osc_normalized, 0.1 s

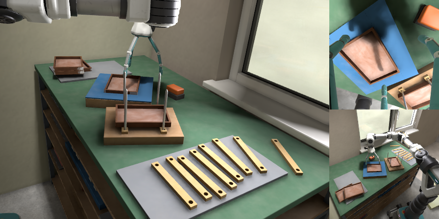R 409 -566 911, -6 4 -100, -92 -39 4, 175, tips 0 -95 200, 82 47 200, -81 47 200. Base. Camera -722 -491 1290, 88 -16 -44, -14 -99 8

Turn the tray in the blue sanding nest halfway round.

[0.007, 0.043, 0.000, -0.012, -0.010, -0.102, -1.00, 0.000, 0.000, 0.000, 0.000, 0.000, 0.000, 0.000, 0.000, 0.000, 0.000, 0.000, 0.000]
